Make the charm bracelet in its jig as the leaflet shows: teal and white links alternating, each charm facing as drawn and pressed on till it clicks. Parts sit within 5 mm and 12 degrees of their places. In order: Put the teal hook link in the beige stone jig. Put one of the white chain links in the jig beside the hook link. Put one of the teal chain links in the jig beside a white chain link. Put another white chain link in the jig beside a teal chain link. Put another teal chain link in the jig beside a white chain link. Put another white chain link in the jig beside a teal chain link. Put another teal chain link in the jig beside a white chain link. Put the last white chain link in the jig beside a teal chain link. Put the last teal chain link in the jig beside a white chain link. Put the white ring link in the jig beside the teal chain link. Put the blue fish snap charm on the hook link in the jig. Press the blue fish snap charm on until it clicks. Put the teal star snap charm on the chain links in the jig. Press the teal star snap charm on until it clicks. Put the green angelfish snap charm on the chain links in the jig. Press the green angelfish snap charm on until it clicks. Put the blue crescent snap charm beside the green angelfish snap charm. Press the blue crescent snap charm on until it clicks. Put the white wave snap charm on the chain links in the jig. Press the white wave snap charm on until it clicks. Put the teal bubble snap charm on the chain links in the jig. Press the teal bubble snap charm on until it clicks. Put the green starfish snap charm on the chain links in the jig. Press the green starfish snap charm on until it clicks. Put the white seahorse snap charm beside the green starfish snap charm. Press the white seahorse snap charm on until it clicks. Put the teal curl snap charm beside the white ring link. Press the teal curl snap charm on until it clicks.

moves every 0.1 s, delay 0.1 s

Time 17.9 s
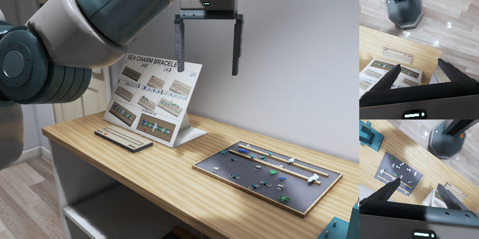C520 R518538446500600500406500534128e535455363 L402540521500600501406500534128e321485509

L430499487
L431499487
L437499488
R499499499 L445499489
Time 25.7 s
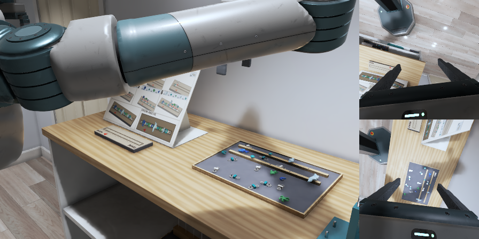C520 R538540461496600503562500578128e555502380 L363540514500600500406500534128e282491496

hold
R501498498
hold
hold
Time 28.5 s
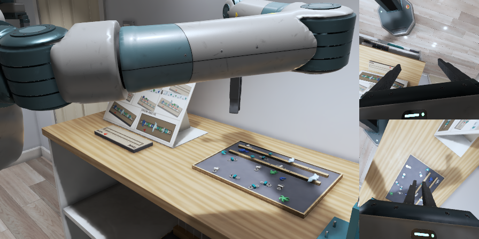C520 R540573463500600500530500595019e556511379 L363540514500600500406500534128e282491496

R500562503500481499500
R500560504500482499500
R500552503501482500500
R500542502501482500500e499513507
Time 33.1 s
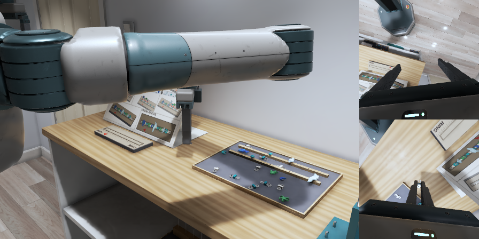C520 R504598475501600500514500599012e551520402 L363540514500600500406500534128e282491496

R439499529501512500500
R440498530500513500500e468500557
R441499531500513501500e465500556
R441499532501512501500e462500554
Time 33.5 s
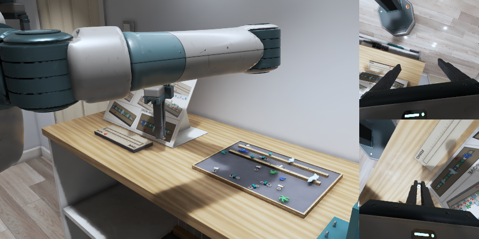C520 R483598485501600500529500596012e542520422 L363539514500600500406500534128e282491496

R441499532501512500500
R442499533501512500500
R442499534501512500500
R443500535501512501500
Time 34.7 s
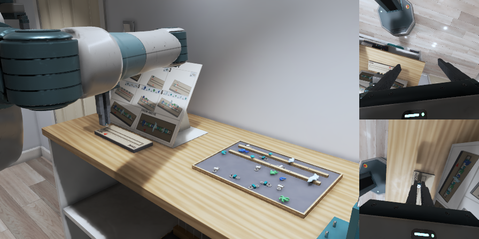C520 R431602524501600499567500574012e494524466 L362540514500600500406500534128e282491496

R504505505501504500500
R503502501
hold
hold
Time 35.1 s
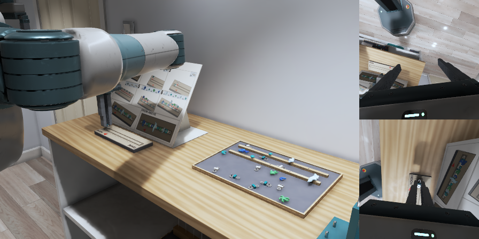C520 R432604526501600500570499571012e492526466 L363540514500600500406500534128e282491496

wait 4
R502498499
hold
hold
R501499498
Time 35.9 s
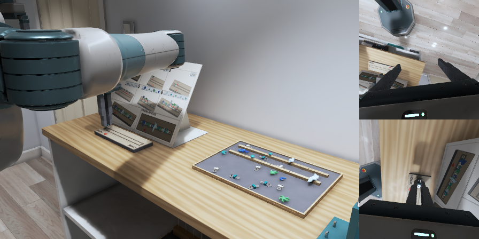C520 R432604526501600500570499571012e492526466 L363540514500600500406500534128e282491496

R501499498
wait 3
R501499498500499501500
R502500498
R502503498
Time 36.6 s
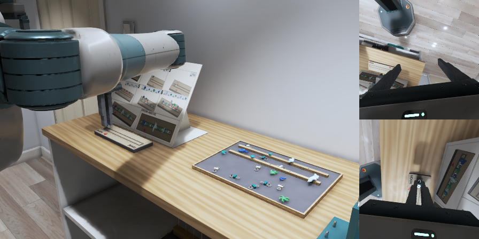C520 R433604526500600500570500571012e492526466 L363540514500600500406500534128e282491496

R501505499
R500506499
R500505499
R501505498
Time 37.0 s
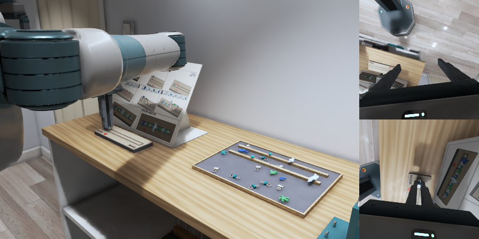C520 R433606526500600500570500572012e493527466 L363540514500600500406500534128e282491496

R501504498
hold
R500501499
hold
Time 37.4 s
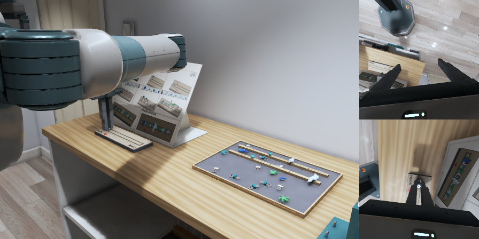C520 R433607526500600500570500572012e493528466 L363540514500600500406500534128e282491496

hold
R501500499500500500510
R501500499500500500507
hold
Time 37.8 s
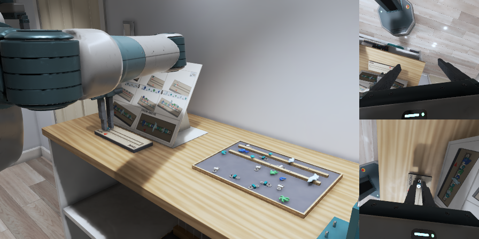C520 R433607526500600500570500572022e492528466 L363540514500600500406500534128e282491496

hold
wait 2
R500490499e497493502
R502483498500501500500
R510476491500504500500
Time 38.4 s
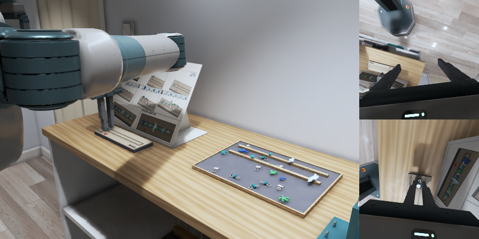C520 R433606526500600500570500572019e492528466 L363540514500600500406500534128e282491496

R521476482500509500500
R535480471500514500500
R546487462500518500500
R552493457500520500500
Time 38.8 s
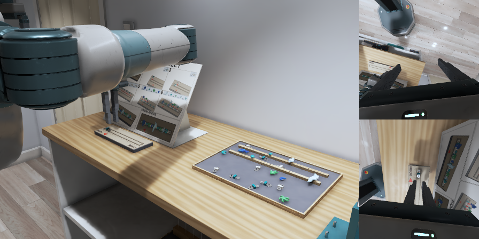C520 R441599520501600500578499563019e500522463 L362540514500600500406500534128e282491496

R554496456500521501500
R554498455500521501500
R554499455499521500500
R554500454499521500500e546498455
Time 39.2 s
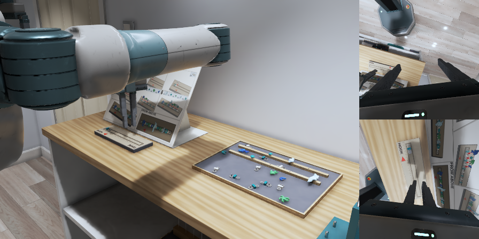C520 R459597505500600501591500542019e520521449 L363540514500600500406500534128e282491496

R555501455499521500500e544497451
R555501455499521500500
R554501455499521500500
R554501455499521500500
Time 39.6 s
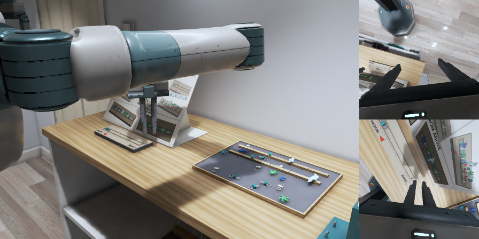C520 R478598490500600501598500518019e536520431 L363540514500600500406500534128e282491496

R554501456499521500500
R554501456500521500500
R554502456500520500500e526499439
R553503455500520500500
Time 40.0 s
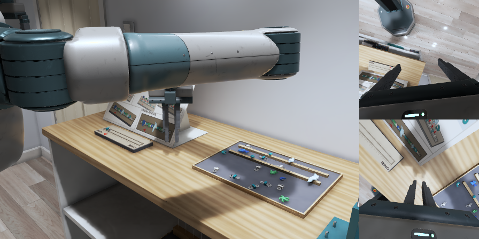C520 R497599474500600501600500492019e548521410 L363540514500600500406500534128e282491496

R553503456499521500500
R553504456499521500500
R551505458499521499500
R543508463500521499500
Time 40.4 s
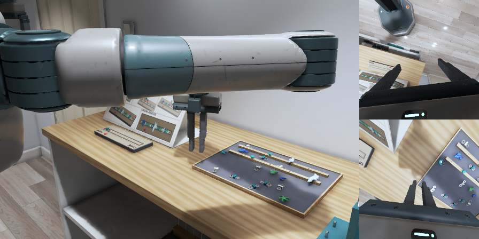C520 R515600459499600500595501468019e555521387 L363539514500600500406500534128e282491496

R534511471500520499500
R521511482500516500500
R510510491499512500500
R503507497
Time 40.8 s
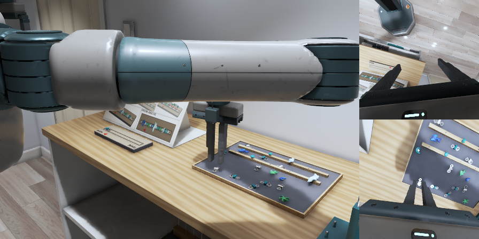C520 R527604450500600501585501447019e557523371 L363539514500600500406500534128e282491496

R500503499500503499500
hold
hold
R499498499500500500500
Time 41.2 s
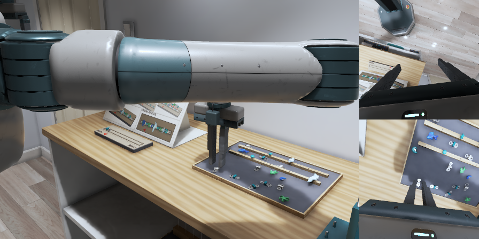C520 R527605450500600500583500444019e557524371 L363540514500600500406500534128e282491496

hold
hold
R500500500
R500501499
R500503499
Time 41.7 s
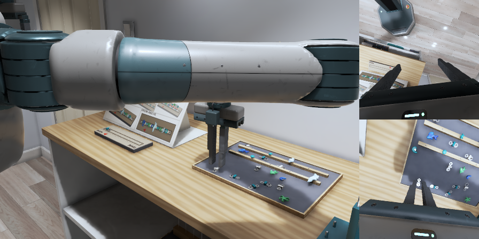C520 R527605450500600500583500444019e557524371 L363540514500600500406500534128e282491496

R499505499
R499506499
R499506499
R499506499
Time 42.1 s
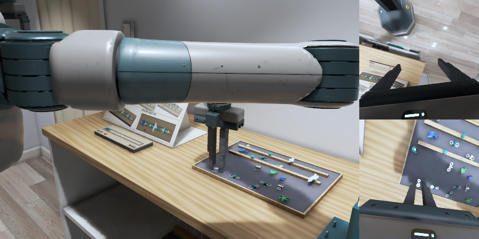C520 R527607450500600500583500444019e557524371 L363539514500600500406500534128e282491496

R499505499
hold
R500501500
hold
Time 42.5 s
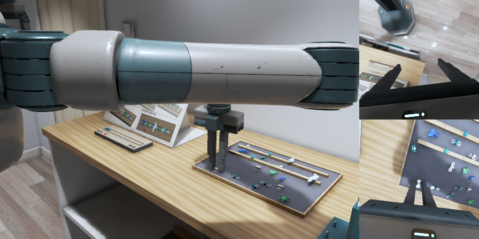C520 R527609449500600500583500444019e557525371 L363539514500600500406500534128e282491496

hold
R499499499
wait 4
R498499500
hold
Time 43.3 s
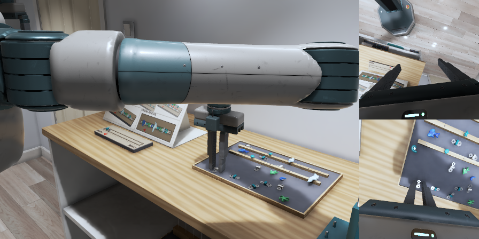C520 R527609449500600500583500444019e557525371 L363539514500600500406500534128e282491496

hold
hold
R499499499500500500481
hold
hold
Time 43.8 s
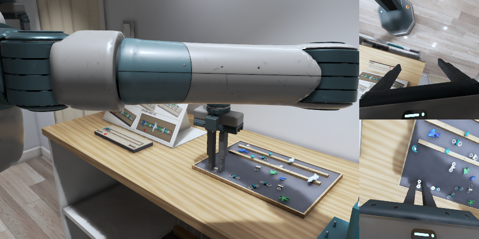C520 R527609450500600500583500444013e557525372 L363539514500600500406500534128e282491496

hold
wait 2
R499491499e500494503
R498482500500499500500
R490475507500495500500
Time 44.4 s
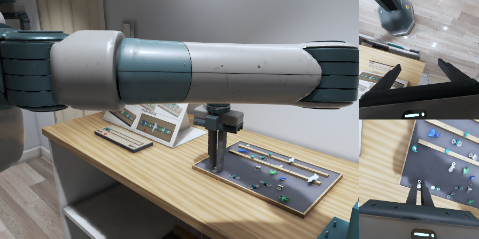C520 R527608450500600500583500444012e557524372 L363540514500600500406500534128e282491496

R480475514500491500500
R466480525500486500500
R456486534500483500500
R450492539500480500500
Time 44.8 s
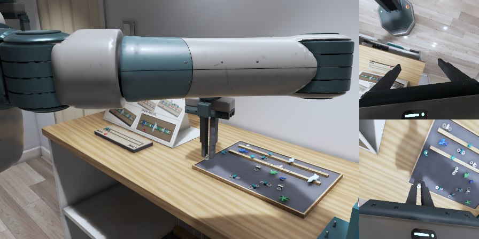C520 R519600455500600500589500454012e556522377 L363539514500600500406500534128e282491496

R447495541500479500500e486497566
R447497540500479500500e482497566
R447497540501479500500e478497565
R447497540501479500500
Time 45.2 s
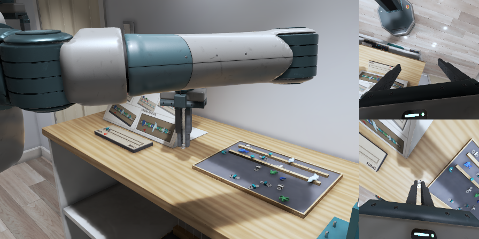C520 R502599470500600499597499477012e552521399 L363540514500600500406500534128e282491496

R447497541501479501500
R447498541500480501500
R447499541500480500500
R447500540501479500500
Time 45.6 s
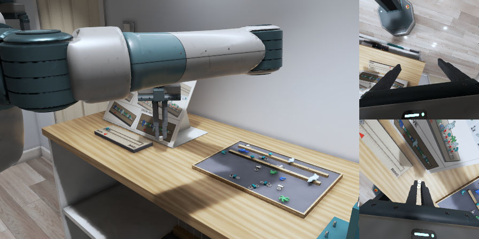C520 R483598485500600499600500502012e543521421 L363540514500600500406500534128e282491496

R447500540501479500500e459499554
R448500540501479500500
R448500540501479500500
R448500540501479500500
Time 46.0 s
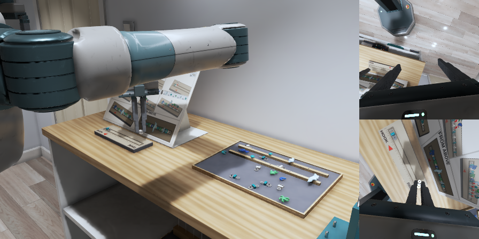C520 R465599499501600499596500527012e529521440 L363540514500600500406500534128e282491496

R448501540501479501500
R448502540501480501500
R450504538501480500500
R458507533501479500500
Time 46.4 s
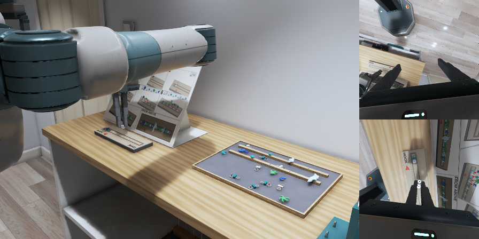C520 R447600514500600499586500550012e512522455 L363540514500600500406500534128e282491496

R467509525501480500500
R481511515501483500500
R492510507501488500500
hold
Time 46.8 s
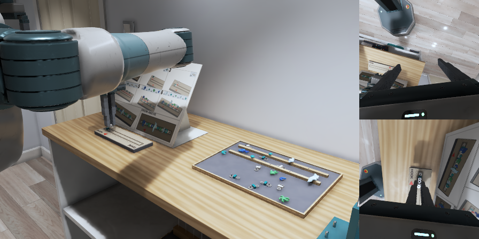C520 R436604523501600500572500570012e497525464 L362540514500600500406500534128e282491496

R500502499
hold
hold
hold
hold
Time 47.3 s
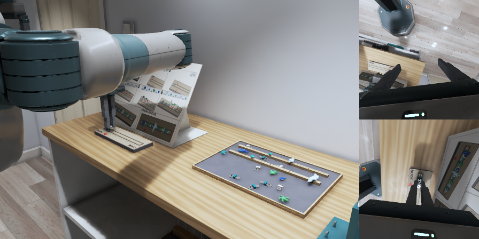C520 R436604523501600500570500571012e497526464 L363540514500600500406500534128e282491496

hold
hold
R502499498
hold
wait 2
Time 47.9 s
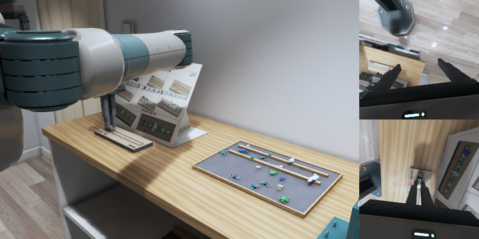C520 R436604523500600500570500571012e497526464 L363540514500600500406500534128e282491496

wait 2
R500499499
R500500499500499500500
R500503499
R501505499
R501505499
R501504499
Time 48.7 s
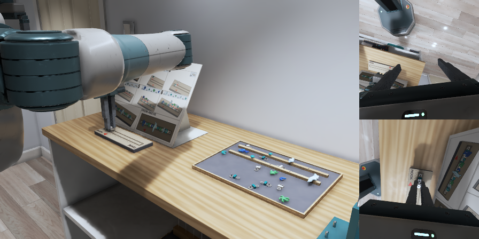C520 R436605523501600500570500572012e497526464 L363540514500600500406500534128e282491496

R501503499
R500503499
hold
hold
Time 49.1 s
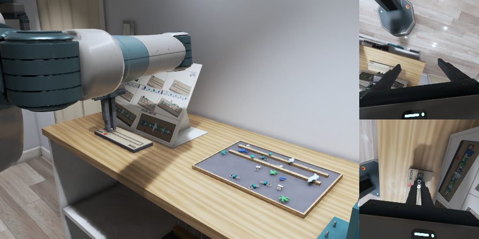C520 R436607523501600500570500572012e497527464 L363540514500600500406500534128e282491496

hold
R500499499500500500510
R500499499500500500507
hold
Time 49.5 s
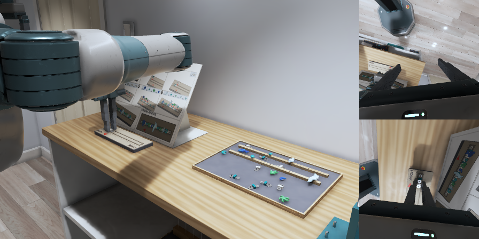C520 R436607523501600500570500572022e497527464 L363540514500600500406500534128e282491496

hold
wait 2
R501491499
R503483497
R511477491
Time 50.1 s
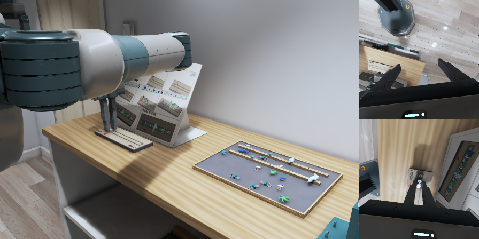C520 R436606523501600500570500572019e496527464 L363540514500600500406500534128e282491496

R521476483
R535481473500499501500
R546488465500498501500
R553493460500498500500e552492465
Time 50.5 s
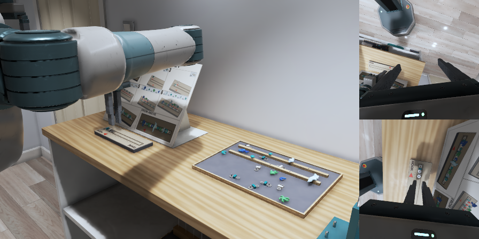C520 R444599517500600500569500572019e504523460 L362540514500600500406500534128e282491496

R554496458500498500500
R554497457
R554499457499498500500
R554499458
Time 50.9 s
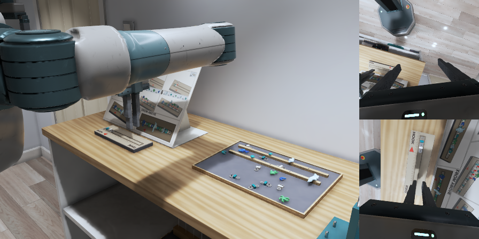C520 R465598501500600501567499574019e527520443 L363540514500600500406500534128e282491496

R554499458499498500500
R554499458499498500500
R554500457
R554500458500498500500e534499444
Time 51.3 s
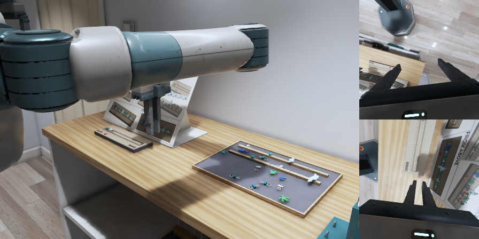C520 R484598487500600500566500575019e541521424 L363540514500600500406500534128e282491496

R554500458e530498443
R554500458500498500500e527499442
R554501458499498499500e524501441
R554501458499498499500e520501441
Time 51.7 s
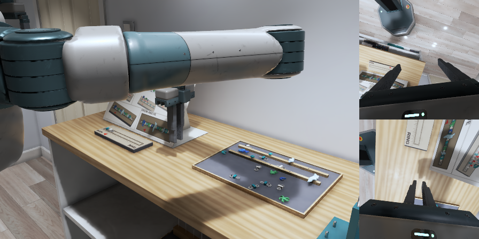C520 R500598474500600501564500577019e549520408 L363540514500600500406500534128e282491496

R553501458e517501441
R553501458500498500500e513501440
R553501458e509501441
R554501458500498500500
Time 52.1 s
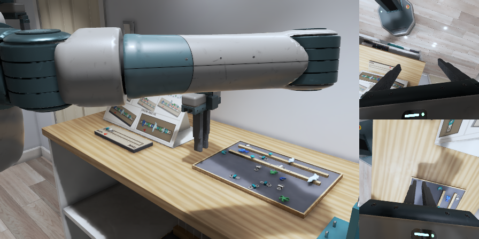C520 R519599459500600501562500578019e555520386 L363540514500600500406500534128e282491496

R553501458
R553502458499498499500
R553502459
R553504459499498499500
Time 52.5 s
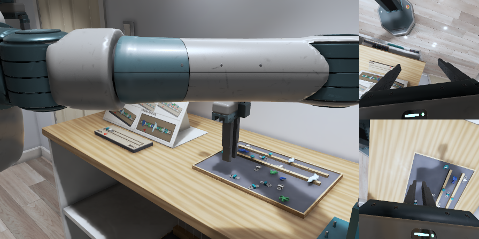C520 R537599445500600500560500580019e557521365 L363539514500600500406500534128e282491496

R551505460
R543508465500498500500
R534509473
R521510483500498499500
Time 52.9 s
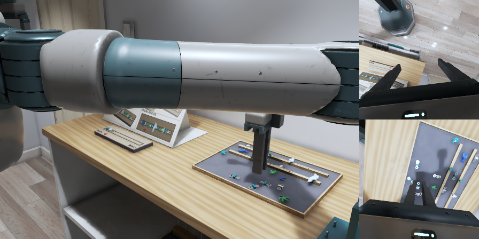C520 R556602431499600500559500581019e555522347 L363539514500600500406500534128e282491496

R510509491
R502506497
hold
hold
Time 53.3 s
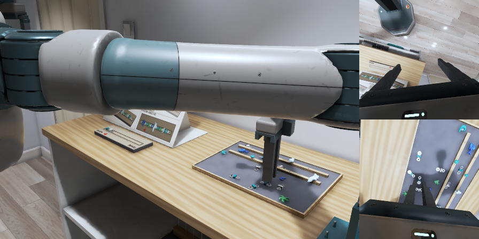C520 R558605429500600500558500582019e554522345 L363540514500600500406500534128e282491496

hold
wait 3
R498499501
hold
R498499500
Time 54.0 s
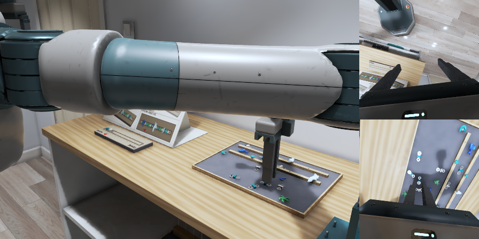C520 R558605429500600500558500582019e554522345 L363539514500600500406500534128e282491496

hold
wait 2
R498500500
R498502500
R498505500
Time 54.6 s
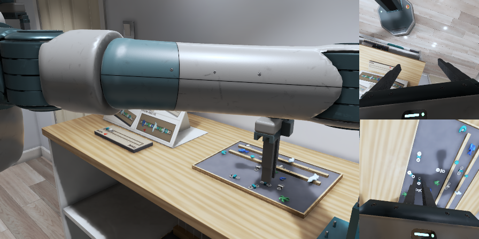C520 R558606429500600500558500582019e554522345 L363539514500600500406500534128e282491496

R499506499
R499506499
R499505499
R499504500
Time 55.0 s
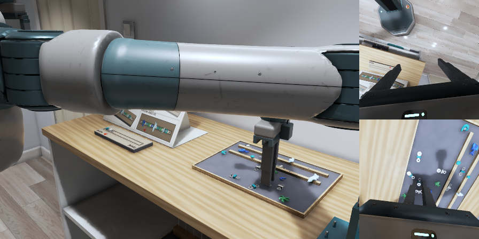C520 R558608429500600500558500582019e554523346 L363539514500600500406500534128e282491496

R499503500
hold
hold
hold
